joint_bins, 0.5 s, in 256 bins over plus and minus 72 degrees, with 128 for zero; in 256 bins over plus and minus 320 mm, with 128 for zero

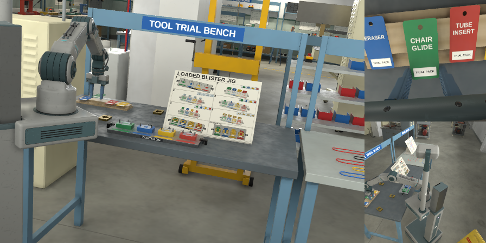R joints -47 65 -4 57 5 58 8, 533 487 893, -1 1 -100, 58 -82 -1, 45. Torso joints 592. Base. Camera -677 -1470 1423, 66 70 -26, 74 -66 11

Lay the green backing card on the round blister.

135 97 126 185 130 102 114 86 128 128 128 128
